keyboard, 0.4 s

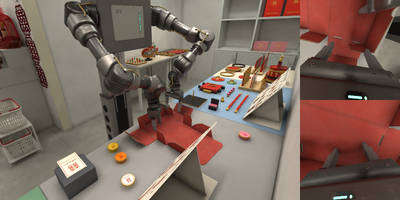R 23 560 828, 12 99 -8, -35 -3 -93, 70. L 127 495 929, -8 100 -5, -70 -2 71, 90. Base. Camera 577, -2 43 90, 100 4 0

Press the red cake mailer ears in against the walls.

L> d18 r21 s19 z20
